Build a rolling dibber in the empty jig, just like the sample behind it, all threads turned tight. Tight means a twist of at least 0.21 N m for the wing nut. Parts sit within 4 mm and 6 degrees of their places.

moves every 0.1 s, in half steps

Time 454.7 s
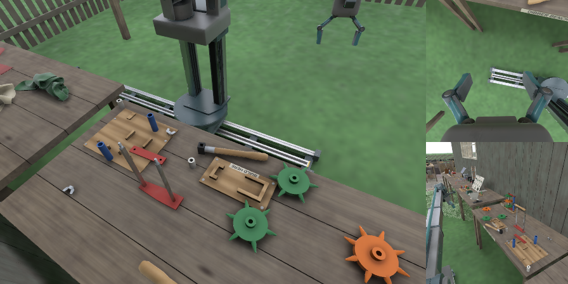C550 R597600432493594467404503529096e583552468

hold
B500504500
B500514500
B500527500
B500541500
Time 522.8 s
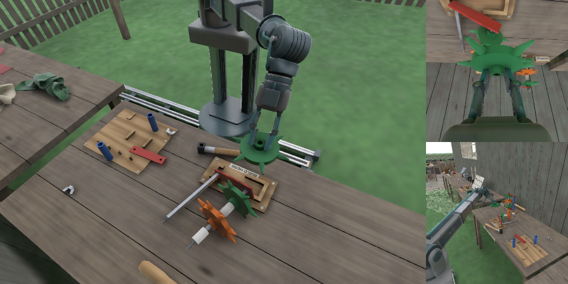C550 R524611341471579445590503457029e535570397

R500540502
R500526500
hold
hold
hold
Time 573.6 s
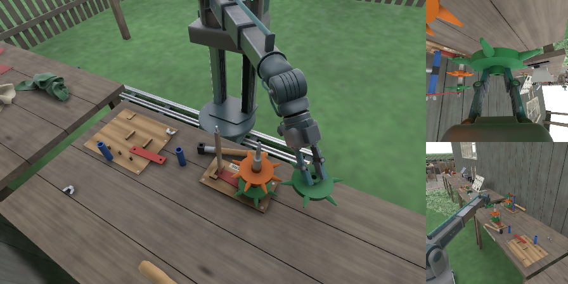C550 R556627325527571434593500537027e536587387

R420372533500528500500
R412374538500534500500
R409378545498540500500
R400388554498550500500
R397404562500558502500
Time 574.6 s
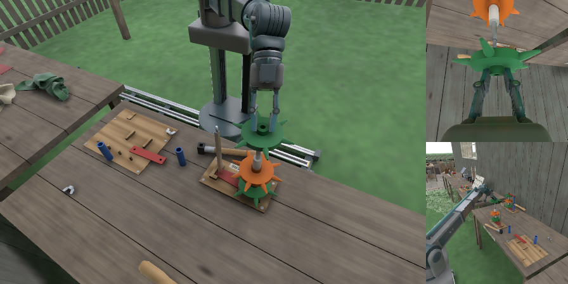C550 R524597343489571430599500484027e526562406

hold
hold
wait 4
R498502500
R498508500
R498516500
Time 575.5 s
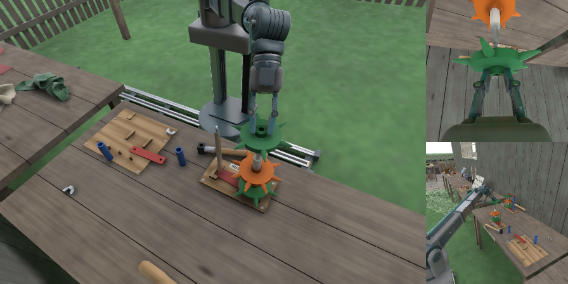C550 R524599343488571430599500483027e527564407

R500524500
R500530500
R500536500
R500542500
R500550500
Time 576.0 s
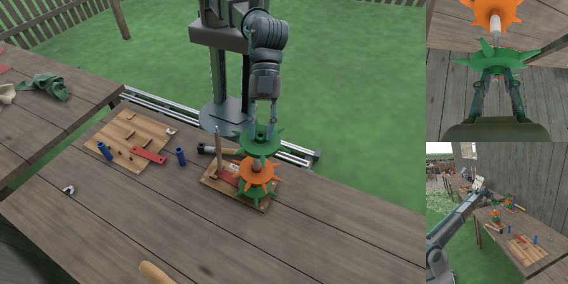C550 R524605343488571430599500483027e526569407

R500554502
R500556502
R500550502
R500540500
R500526500
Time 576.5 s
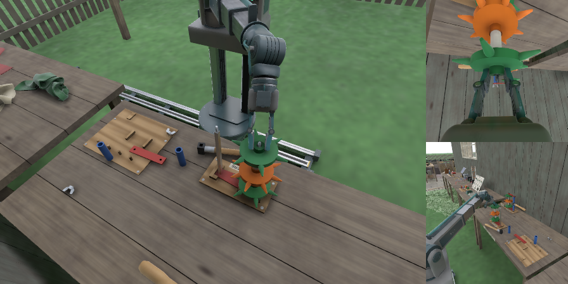C550 R524615343488571430599500483027e526578407

R500514500
hold
hold
R500502500500500500523
hold
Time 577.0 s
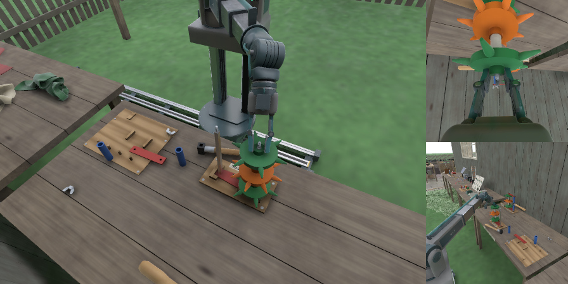C550 R524617343488570430599500484028e526579407

hold
hold
hold
hold
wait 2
R503480520
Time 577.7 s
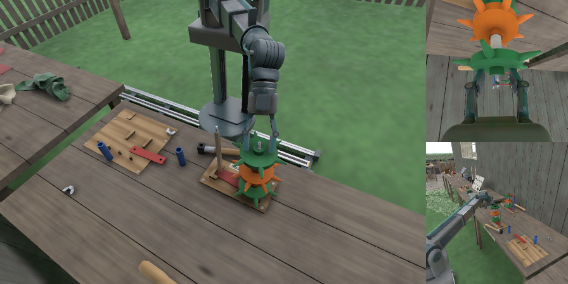C550 R524617343488571430599500483050e526579407

R504462542500500500503
R492452574
R471456599
R444480610502502500500
R420504612
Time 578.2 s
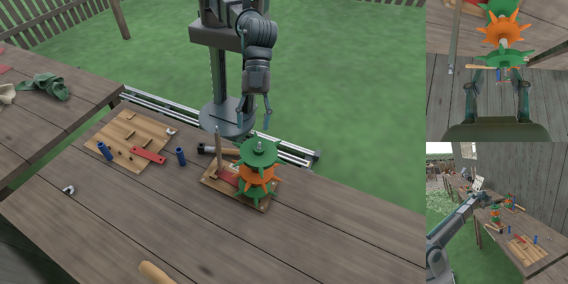C550 R519610358488571430599500483054e524573420

R404530600
R395550589502502500500
R389564574
R386574564504502499500
R384580554
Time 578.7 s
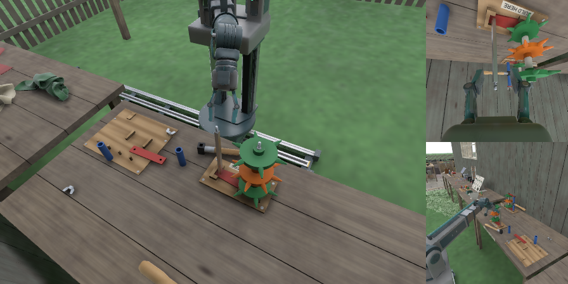C550 R499620374488572431598500482054e507581437

R383584546
R383586542
R382588540
R384588540502502500500
R388584537
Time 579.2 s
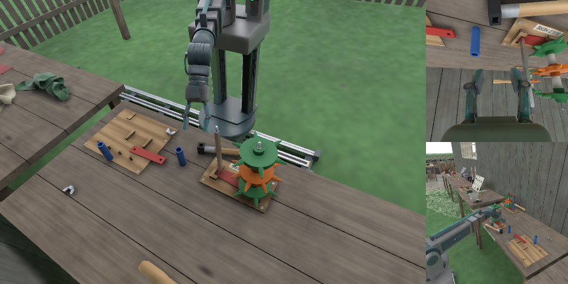C550 R477637382488572432598499482054e488594444

R404574533
R421558527
R450538517
R473520510
hold
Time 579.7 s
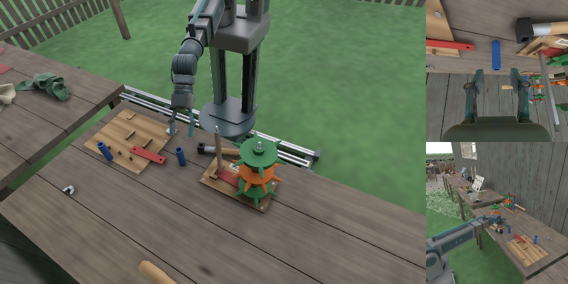C550 R464646386488573432598500482054e477603448

hold
hold
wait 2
R498512488
R495526476
R492544459
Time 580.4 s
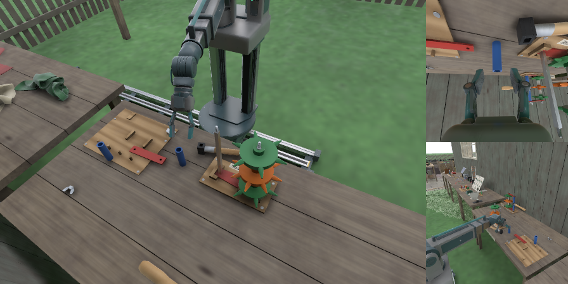C550 R464647385487573433598500481053e476604447

R489556449
R489560445
R489558447
R492548457
R493536467
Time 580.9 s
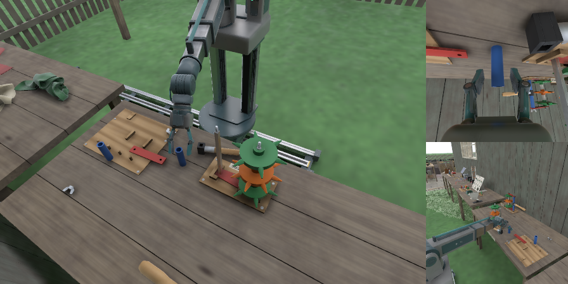C550 R462659374487573433598500481054e474613438

R497524480
hold
R499504496
R500500498502500500460
R500500500502500500460
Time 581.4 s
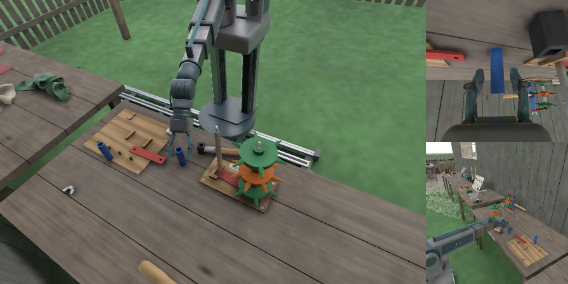C550 R462661372487573433598500481051e474616435

R500500500500500500460
R500500500500500500460
R500500500500500500466
hold
hold
hold
